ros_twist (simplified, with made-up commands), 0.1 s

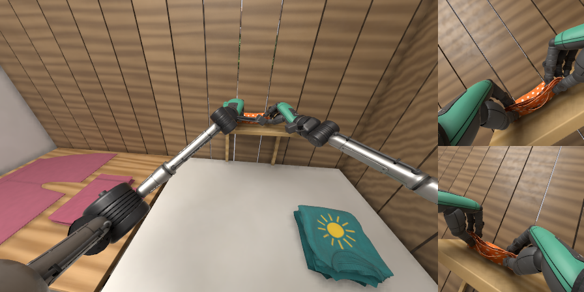R 719 -87 1151, 60 56 -57, 60 15 79, 0, tips 16 37 125, 22 52 126, 6 53 126, -12 47 121, -28 49 109. L 720 17 1151, 69 -12 -71, -71 5 -70, 0, tips 17 -38 125, 21 -53 126, 9 -52 126, -12 -47 121, -28 -49 110. Base. Camera 126 14 1369, 84 13 -52, 15 -99 -1

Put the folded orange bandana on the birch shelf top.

right_twist: {linear: {x: -0.014, y: 0.001, z: -0.017}, angular: {x: 0.00, y: 0.11, z: -0.01}}
right_gripper: {position: 0.000}
right_thumb: {thumb_x: 0.000, thumb_y: 0.000, thumb_z: 0.000}
right_index: {index_x: 0.000, index_y: 0.000, index_z: 0.000}
right_middle: {middle_x: 0.000, middle_y: 0.000, middle_z: 0.000}
right_ring: {ring_x: 0.000, ring_y: 0.000, ring_z: 0.000}
right_little: {little_x: 0.000, little_y: 0.000, little_z: 0.000}
left_twist: {linear: {x: -0.022, y: 0.002, z: -0.014}, angular: {x: -0.03, y: 0.11, z: 0.01}}
left_gripper: {position: 0.000}
left_thumb: {thumb_x: 0.000, thumb_y: 0.000, thumb_z: 0.000}
left_index: {index_x: 0.000, index_y: 0.000, index_z: 0.000}
left_middle: {middle_x: 0.000, middle_y: 0.000, middle_z: 0.000}
left_ring: {ring_x: 0.000, ring_y: 0.000, ring_z: 0.000}
left_little: {little_x: 0.000, little_y: 0.000, little_z: 0.000}
cmd_vel: {linear: {x: 0.000, y: 0.000}, angular: {z: 0.00}}
